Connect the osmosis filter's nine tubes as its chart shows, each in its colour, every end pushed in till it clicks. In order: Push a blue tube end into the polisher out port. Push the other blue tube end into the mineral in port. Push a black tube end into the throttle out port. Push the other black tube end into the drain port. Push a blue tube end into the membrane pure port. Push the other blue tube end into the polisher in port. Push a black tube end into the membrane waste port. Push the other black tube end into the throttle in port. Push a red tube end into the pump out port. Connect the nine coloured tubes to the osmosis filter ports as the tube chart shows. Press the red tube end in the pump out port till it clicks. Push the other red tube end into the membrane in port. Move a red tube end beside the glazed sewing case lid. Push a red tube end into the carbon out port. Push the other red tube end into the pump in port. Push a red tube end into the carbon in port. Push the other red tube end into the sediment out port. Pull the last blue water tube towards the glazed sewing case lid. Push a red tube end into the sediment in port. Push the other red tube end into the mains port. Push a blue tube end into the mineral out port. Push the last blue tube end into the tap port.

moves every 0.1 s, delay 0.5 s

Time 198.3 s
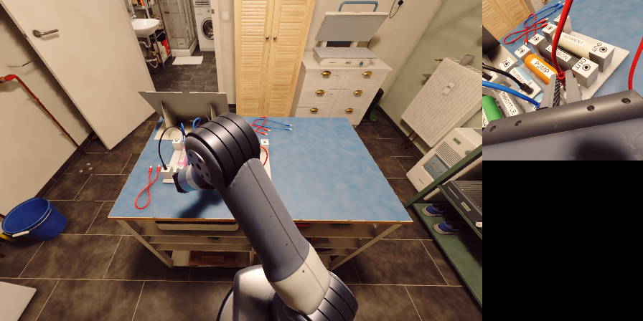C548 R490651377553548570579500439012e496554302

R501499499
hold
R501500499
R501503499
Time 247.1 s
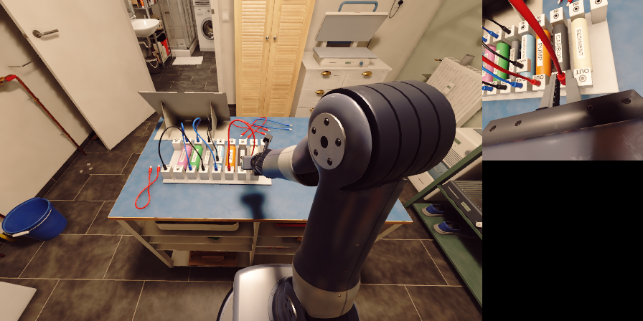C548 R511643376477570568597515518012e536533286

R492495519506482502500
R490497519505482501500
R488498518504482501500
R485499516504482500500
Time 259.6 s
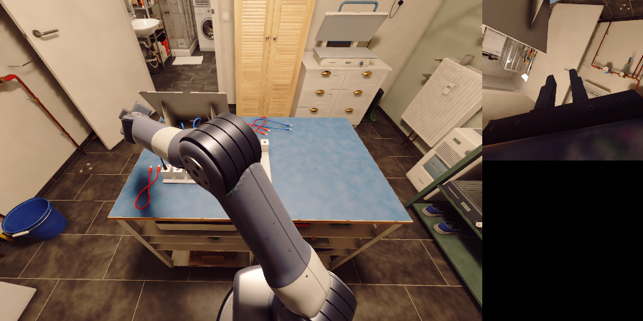C548 R404603393450537579446558439024e496552297

R496536497490513508500
R496536497490514508500
R496538497490514508500
R497540497491514508500
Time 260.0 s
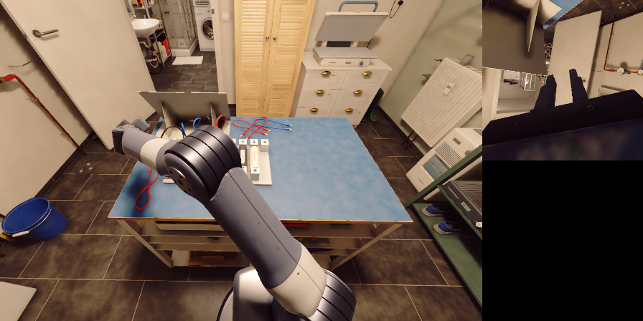C548 R400617392459545580428538442024e488559299

R497542497492515508500
R497543496492514507500
R498543496493512506500
R499538498495510504500
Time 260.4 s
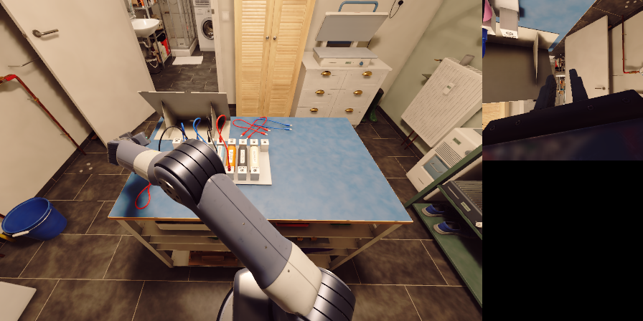C548 R397632391470553579414521454024e481568301

R500532498497507502500
R500522498498504501500
R501512499499502501500
R501505499
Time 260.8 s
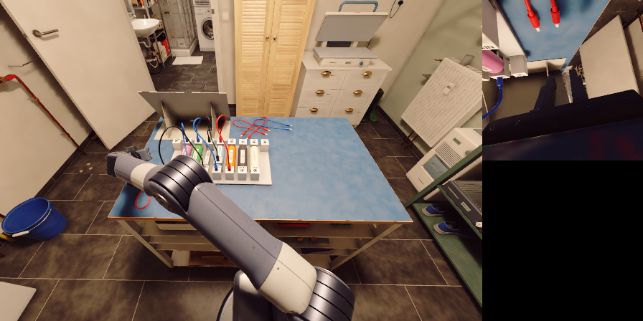C548 R396651389481561577404505472024e473581303

hold
hold
hold
R500504499497499499500
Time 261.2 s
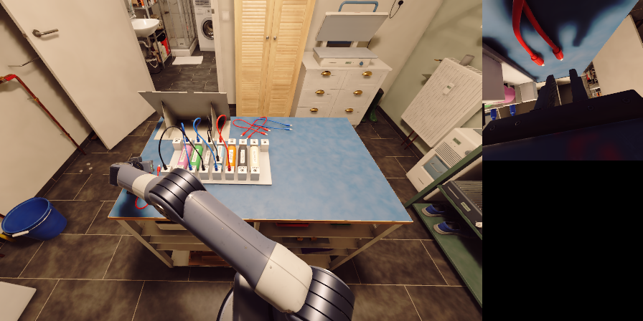C548 R395665389487565575401500483024e469592305

R500510498494499499500
R500514498494499499500
R500514498496499499500
R501512498
R502508499499500500500
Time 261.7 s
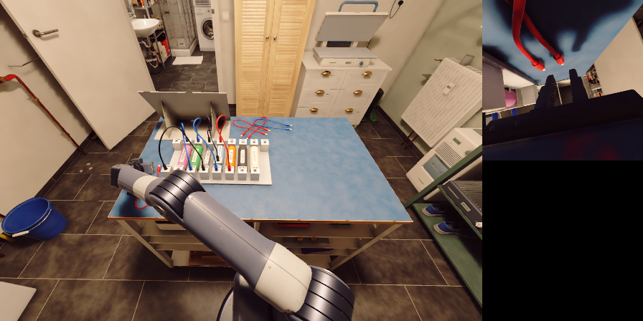C548 R395667389488565575401500484024e469593305

R501503499
hold
hold
R501499499500500500475
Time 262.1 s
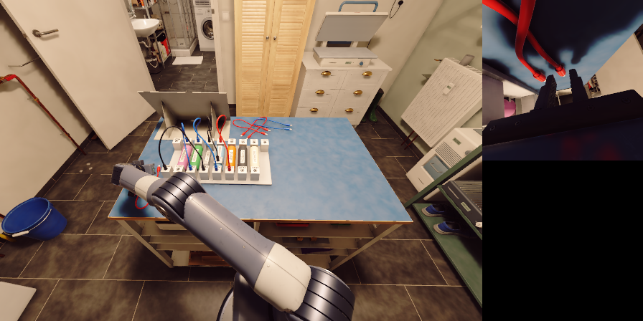C548 R395673388488571570402500482024e468597306

hold
hold
hold
hold
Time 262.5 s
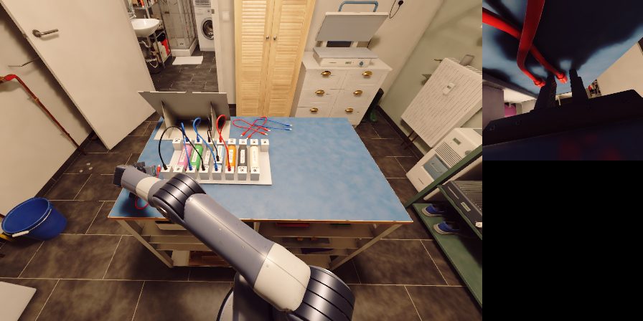C548 R395675388488571569402500482024e468598307

hold
R501495499
R502490498
R502483497
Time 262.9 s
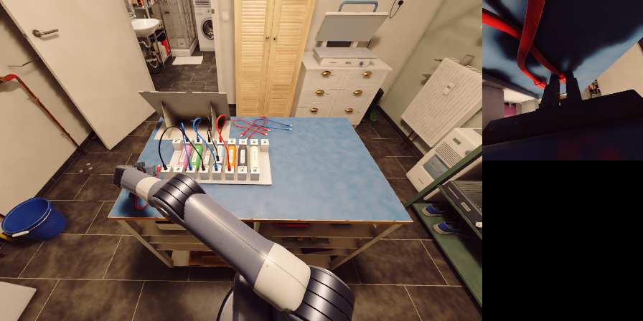C548 R395675388488572569402500482012e468598307

R502477495
R502469494
R503465493
R504462493
R505463492499501501500
R505461492
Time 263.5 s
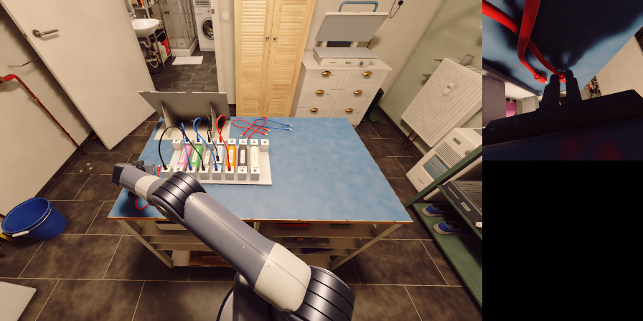C548 R395671387488572569402500482012e469595306

R505459492
R507459492499501500500
R508459492
R509457491499501501500
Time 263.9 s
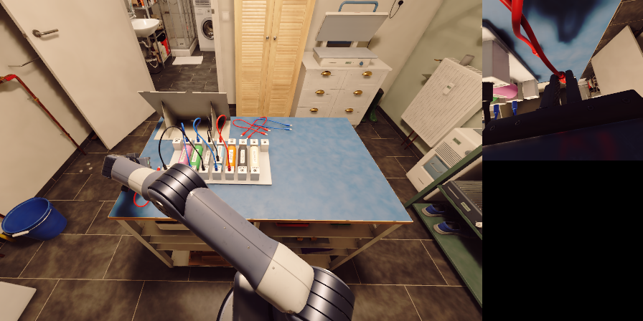C548 R396657385488571569402500482012e471585303

R511456491498501501500
R513455491498501501500
R516456492497502501500
R520456491497503501500
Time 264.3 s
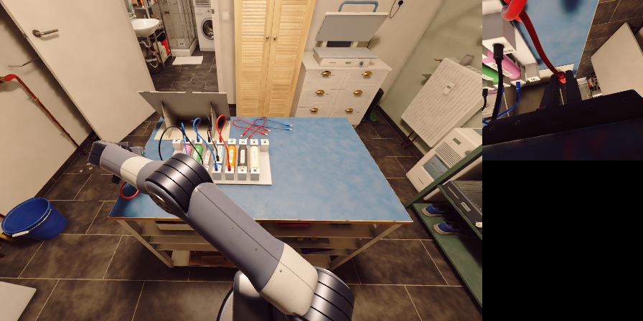C548 R398640382488572568401499483012e475574300

R523456491496503502500
R529459492495503503500
R535463493494505503500
R542470494492506504500
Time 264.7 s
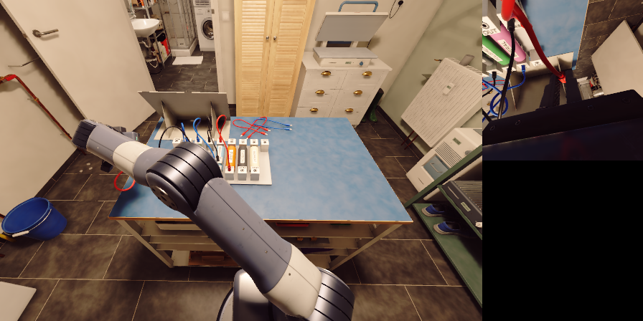C548 R402621378488573567401497485012e482564296

R546478494491506505500
R550486495489507506500
R551492496488509506500
R547497497487509506500
